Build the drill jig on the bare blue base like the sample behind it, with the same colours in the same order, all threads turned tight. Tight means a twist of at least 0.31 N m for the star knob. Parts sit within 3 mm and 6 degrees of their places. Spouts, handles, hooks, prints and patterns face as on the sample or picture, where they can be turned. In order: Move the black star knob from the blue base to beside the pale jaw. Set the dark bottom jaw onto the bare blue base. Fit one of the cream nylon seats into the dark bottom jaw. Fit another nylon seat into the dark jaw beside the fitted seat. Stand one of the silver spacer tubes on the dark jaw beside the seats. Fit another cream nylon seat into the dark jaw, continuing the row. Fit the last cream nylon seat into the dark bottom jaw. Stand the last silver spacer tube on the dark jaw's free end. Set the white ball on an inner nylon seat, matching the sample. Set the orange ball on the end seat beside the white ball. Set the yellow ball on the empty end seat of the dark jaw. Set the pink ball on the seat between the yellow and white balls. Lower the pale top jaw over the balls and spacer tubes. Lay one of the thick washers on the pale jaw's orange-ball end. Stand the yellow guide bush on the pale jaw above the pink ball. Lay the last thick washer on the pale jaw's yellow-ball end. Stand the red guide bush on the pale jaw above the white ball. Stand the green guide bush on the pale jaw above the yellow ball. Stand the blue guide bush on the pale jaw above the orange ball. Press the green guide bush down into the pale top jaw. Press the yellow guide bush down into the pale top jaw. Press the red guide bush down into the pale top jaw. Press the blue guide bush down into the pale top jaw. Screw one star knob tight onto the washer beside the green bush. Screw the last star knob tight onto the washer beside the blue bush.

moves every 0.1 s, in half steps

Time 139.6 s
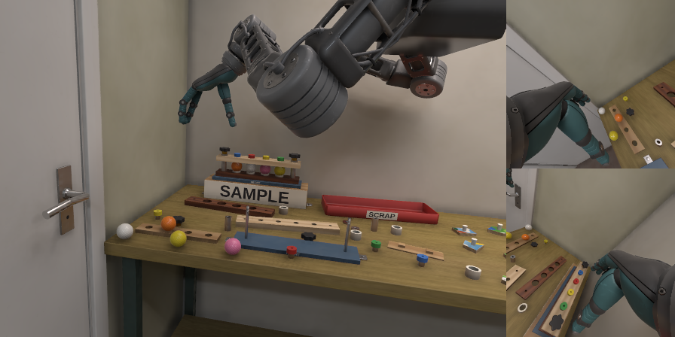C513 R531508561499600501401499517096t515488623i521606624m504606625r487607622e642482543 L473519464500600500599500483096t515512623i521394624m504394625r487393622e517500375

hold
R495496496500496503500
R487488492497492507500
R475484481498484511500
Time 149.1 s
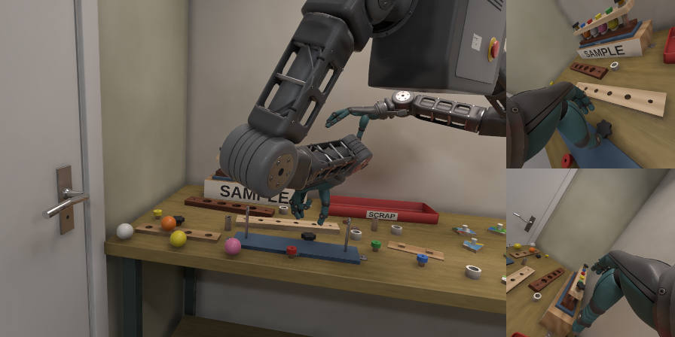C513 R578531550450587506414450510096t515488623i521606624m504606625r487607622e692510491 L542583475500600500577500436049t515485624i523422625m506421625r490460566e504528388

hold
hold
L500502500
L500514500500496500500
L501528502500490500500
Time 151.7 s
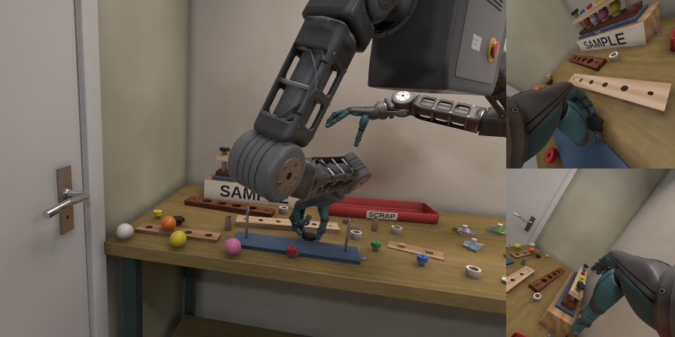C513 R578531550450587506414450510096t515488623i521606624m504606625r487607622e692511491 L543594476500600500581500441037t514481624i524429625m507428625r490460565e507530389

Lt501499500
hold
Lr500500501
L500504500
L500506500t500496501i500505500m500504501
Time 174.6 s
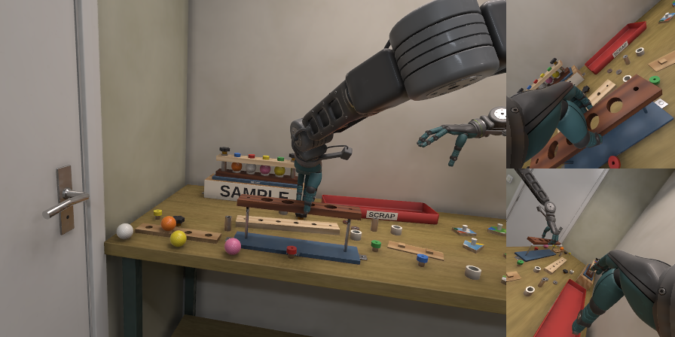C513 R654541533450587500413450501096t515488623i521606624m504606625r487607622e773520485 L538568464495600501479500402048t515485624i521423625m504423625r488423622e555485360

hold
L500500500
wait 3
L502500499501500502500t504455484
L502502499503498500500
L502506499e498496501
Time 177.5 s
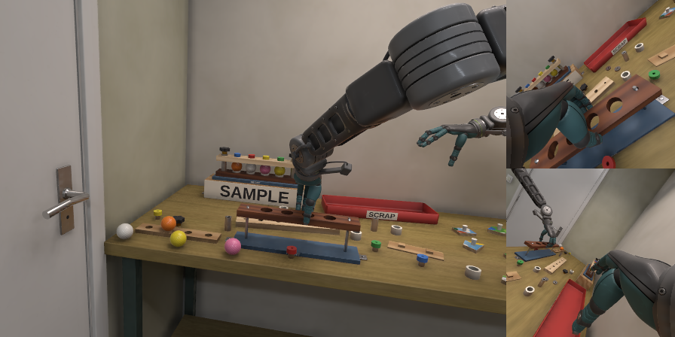C513 R654541533450587501413450501096t515488623i521606624m504606625r487607622e773520485 L538575463494600505479503402048t515485624i521422625m504423625r488423622e556488361

L498506504494500502500
hold
hold
hold
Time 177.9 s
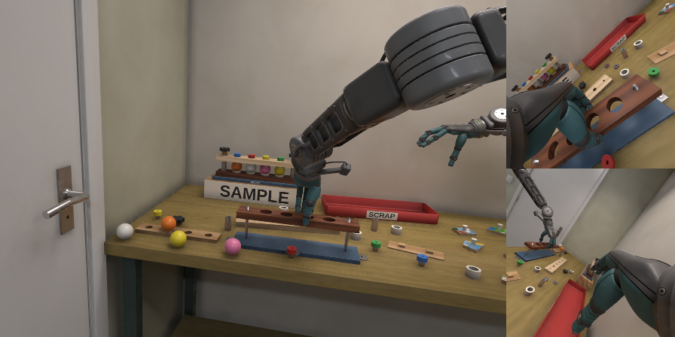C513 R654541533450587500413450501096t515488623i521606624m504606625r487607622e773520485 L538576463494600502479500402048t515485624i521423625m504423625r488423622e556488362

L500512503
L500526503497500500500t505455484r500508498
L501536502
L500536500
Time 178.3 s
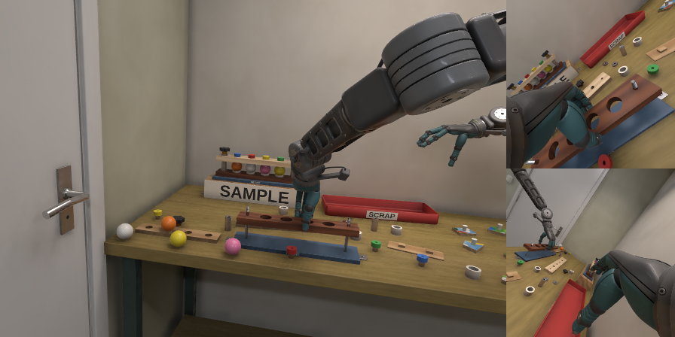C513 R654541533450587500413450501096t515488623i521606624m504606625r487607622e773520485 L538579464494600501479499402048t515485624i521423625m504423625r487423622e556490364

L500536500
L500536500
L500534500
L498534501
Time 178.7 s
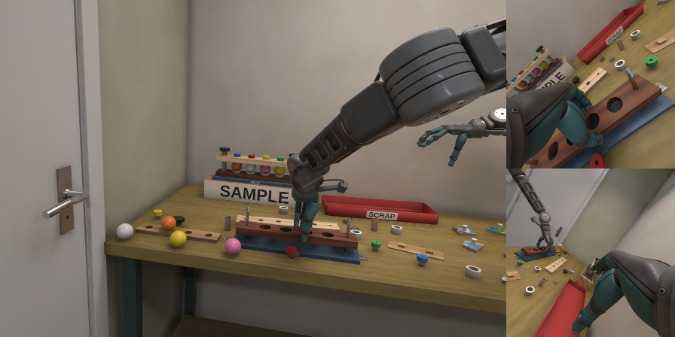C513 R654541533450587500413450501096t515488623i521606624m504606625r487607622e773520485 L538588464494600501479499402048t516486624i521423625m504423625r487424621e556494367

L500528500e501510512
L500522500500500500500t502464490i499520495m500511497r500505499e500506510
L500512500t501487498i500507499m500504499r500502500
Lt500501500i500499500m500499500r500499500
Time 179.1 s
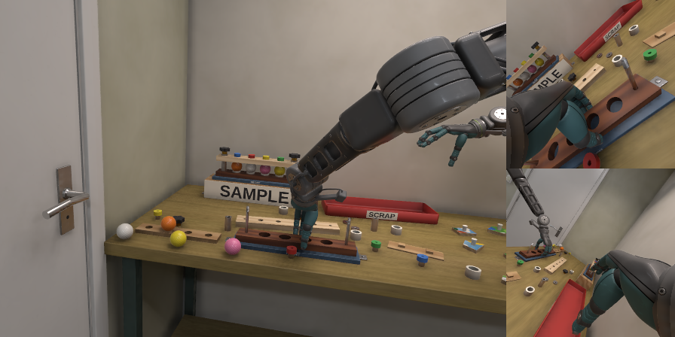C513 R654541533450587500413450501096t515488623i521606624m504606625r487607622e773520485 L538592464494600501479499402049t516486624i521422625m504423625r487423621e557496369

Lt500503500i500497500m500497500r500497500
Lt500504500i500495500m500495500r500494500
Lt500510499i500488500m500488500r500489500
Lt500506500i500492500m500493500r500493500
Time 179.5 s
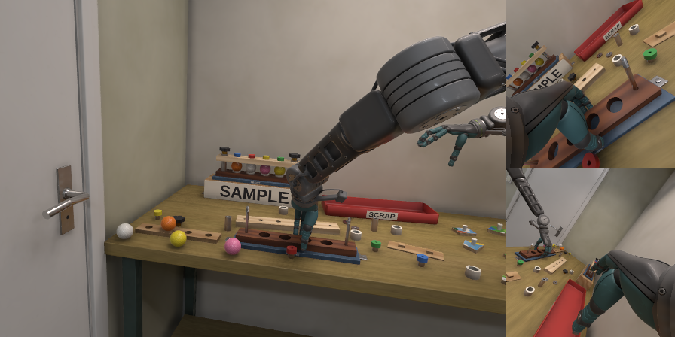C513 R654541533450587500413450501096t515488623i521606624m504606625r487607622e773520485 L538592464494600501479499402061t516492624i521416626m504416625r487417622e557496368

Lt500502500i500498500m500497500
Lt499498500
Lm500501500
L500496500t500498500
L500480500
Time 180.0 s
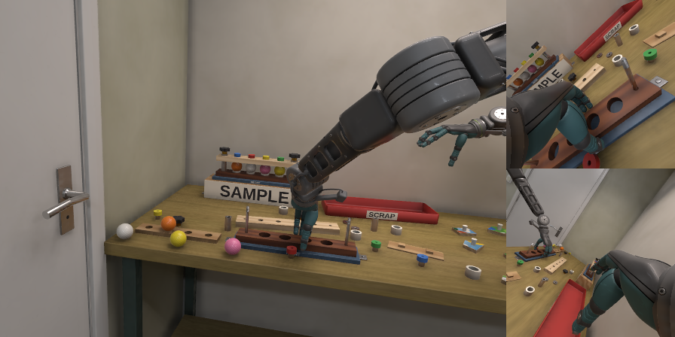C513 R654541533450587500413450501096t515488623i521606624m504606625r487607622e773520485 L538592464494600501479499402065t515494624i521413626m504413625r487413622e557496368

L504462499
L524450495
L546454489
L571476482
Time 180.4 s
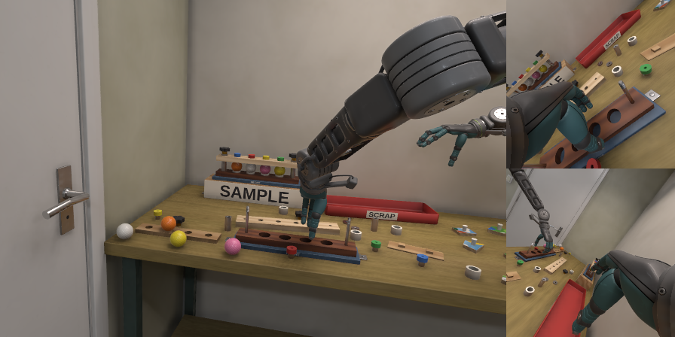C513 R654541533450587500413450501096t515488623i521606624m504606625r487607622e773520485 L544583462494600501479499402065t515493624i521413626m504413625r487413622e556491364

L579502481
L566526485
L539536492e502508503
L515526497
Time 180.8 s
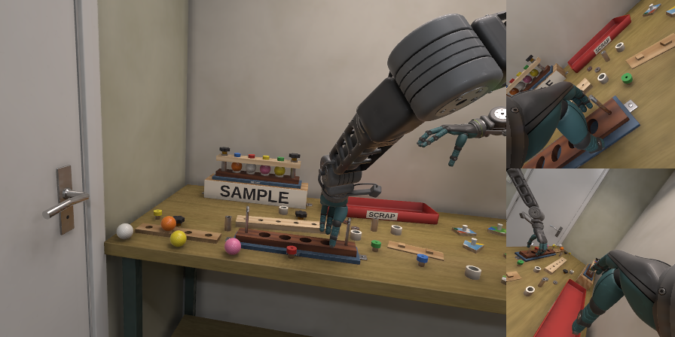C513 R654541533450587501413450501096t515488623i521606624m504606625r487607622e773520485 L555588460494600500479499402065t515493624i521413626m504413625r487413622e557491361

L503510500
hold
hold
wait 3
L497500500
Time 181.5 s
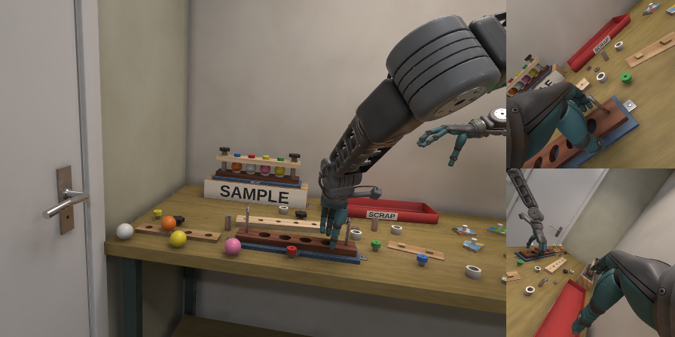C513 R654541533450587500413450501096t515488623i521606624m504606625r487607622e773520485 L555588460494600500479499402065t515493624i521413626m504413625r487413622e557491361

hold
hold
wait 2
Lt500502500i500497500m500505499r500501500
Lt500508501i498491501m500521490r500516496
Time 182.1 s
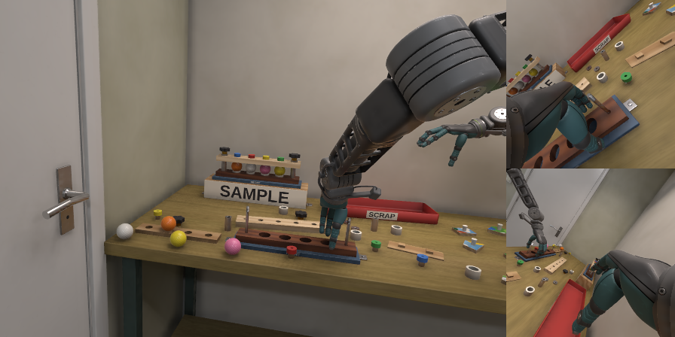C513 R654541533450587500413450501096t515488623i521606624m504606625r487607622e773520485 L555588460494600500479499402065t515494624i521412626m504417624r487414621e557491361

Lt500514500i496485499m501536472r501539479
Lt500516499i495485498m502535461r502541459
Lt500511498m502520463r504527455
Lr502509470
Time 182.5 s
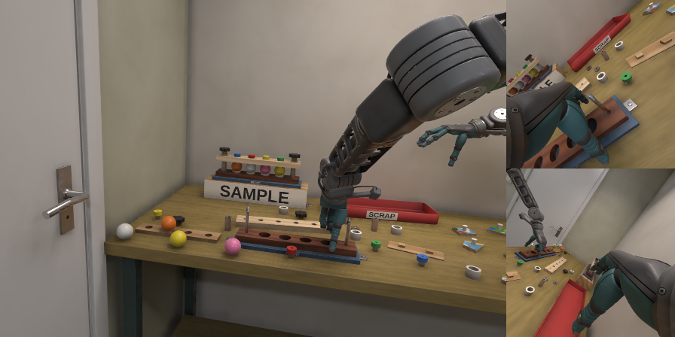C513 R654541533450587500413450501096t515488623i521606624m504606625r487607622e773520485 L555588460494600500479499402070t515511623i516395624m506456585r490459582e557491361

hold
Lm500500497r500500494
L500496500t500495501i499510502m500500498r500499496
L500476500t500489502i499517502
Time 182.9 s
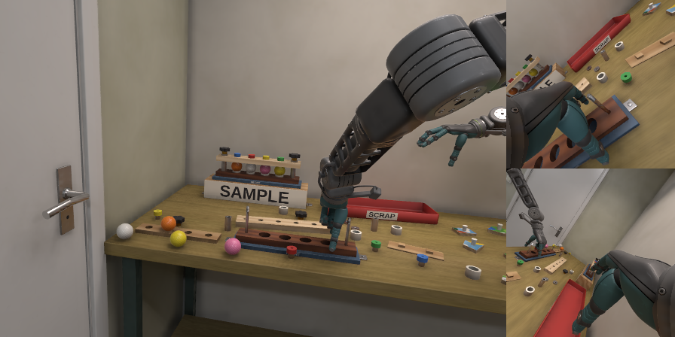C513 R654541533450587500413450501096t515488623i521606624m504606625r487607622e773520485 L555588460494600500479499402065t515509624i515401625m506457575r490460566e557491361

L501454502t500486501i500516501
L509430509t500488500i500511500
L524418520502502499500t500490500i500511500
L548424540t500489500i500511500
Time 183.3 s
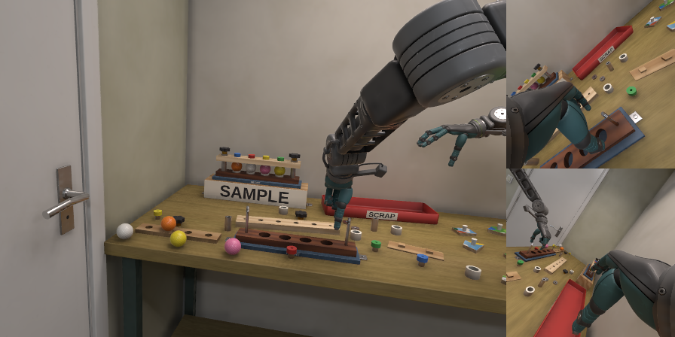C513 R654541533450587500413450501096t515488623i521606624m504606625r487607622e773520485 L557576461494600501478500402044t515495625i515416626m506457574r490460566e557487358

L571444552499504498500t500488500i500504500e488492531
L592464560499504498500t500500499i500501500
L599474557499504498500t500491499i501513498m500500499r500500499
L606486545500504497500t500498500i500503500m500499500r499500500
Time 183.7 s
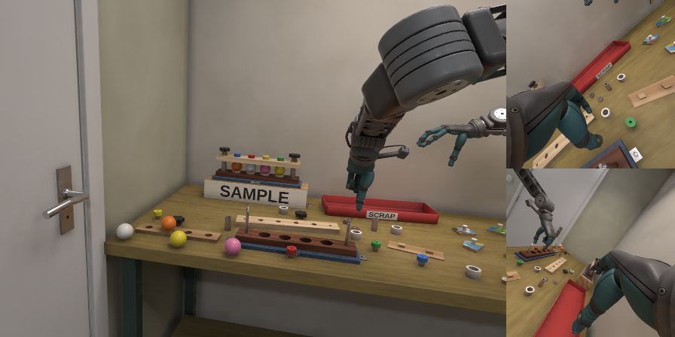C513 R654541533450587500413450501096t515488623i521606624m504606625r487607622e773520485 L576567473495600500476499403027t515484624i515428625m506457574r490460565e554487365

L610492538500504497500t500496500r500500501
L614496522500504497500m500500501r500500501
L616498509500504497500i500498500
L616498487500504497500
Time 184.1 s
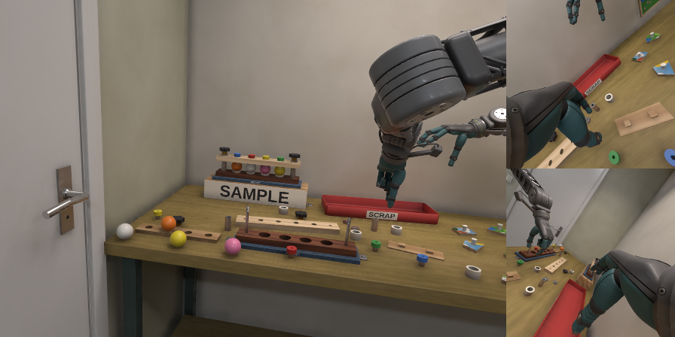C513 R654541533450587501413450501096t515488623i521606624m504606625r487607622e773520485 L595566477497600501473500404028t515483624i515424626m506456575r490460566e555494374

L610500469500506497500e512530506
L602498447500506497500e512524489
L595498433
L586500420499504498500
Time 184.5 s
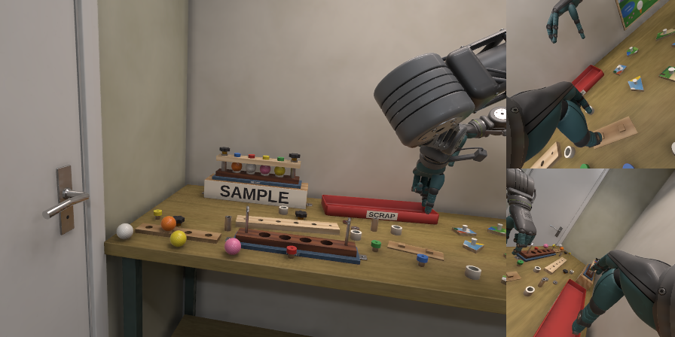C513 R654541533450587500413450501096t515488623i521606624m504606625r487607622e773520485 L619566467498600501470500405028t515483624i515424625m506456575r490460566e558500372

L577504411499504498500
L566510407500504497500
L558518405500504497500
L549530414e523504439
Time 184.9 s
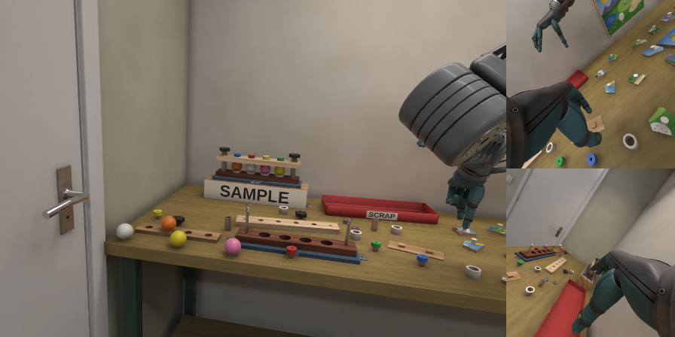C513 R654541533450587500413450501096t515488623i521606624m504606625r487607622e773520485 L632569448499600501467501405028t515483624i515424625m506456575r490460566e563504360

L538542429499504498500
L522554458
L506558481499502498500
L500548497
